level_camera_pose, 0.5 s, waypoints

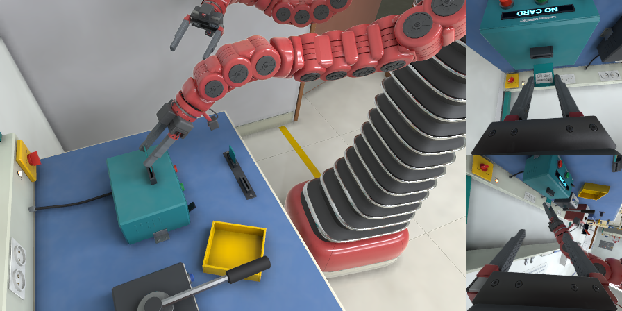R -113 455 781, -35 29 -89, 94 14 -32, 80. L -202 572 524, -66 70 -26, 37 0 -93, 41. Camera 758, 0 74 67, 100 0 0
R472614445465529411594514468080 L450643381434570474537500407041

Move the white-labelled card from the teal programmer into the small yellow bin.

L486650356445579473544501410031
